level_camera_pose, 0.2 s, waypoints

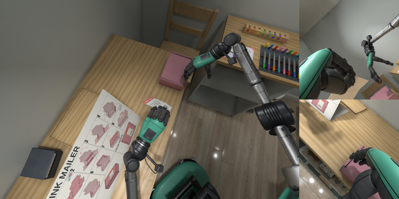R 264 620 377, 11 96 -24, -99 12 3, 96, tips 15 -12 123, 21 106 124, 4 106 126, -13 106 122, -28 104 102. L 75 538 160, 40 43 81, -37 88 -29, 0, tips 15 -41 123, 21 -53 125, 4 -51 125, -12 -51 121, -28 -50 109. Base. Camera 1570, 2 93 37, 100 -2 0
R566655344511596476401512503096t500500500i500500500m500500500r500500500l500500500 L519634290540543581463588471000t500500500i500500500m500500500r500500500l500500500 B500500500

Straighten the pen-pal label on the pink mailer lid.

Ri500500501 L530641297543545579463588470001t502490496i499508497m501504499
